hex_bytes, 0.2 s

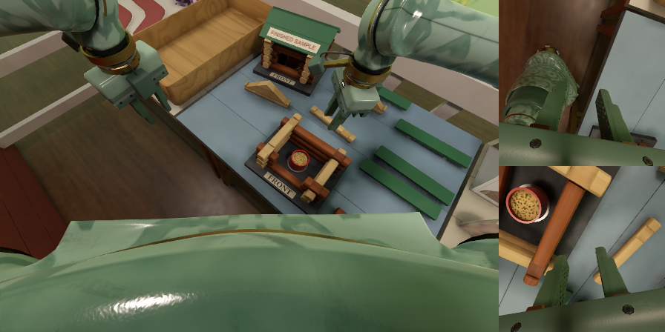R 205 353 276, 0 100 0, -2 0 100, 33. L -206 311 262, 0 100 1, 63 0 78, 36. Base. Camera 1325, 0 92 39, 100 0 0

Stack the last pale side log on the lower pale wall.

7718978397EC8039B7B27800800800800800800AC8800800800
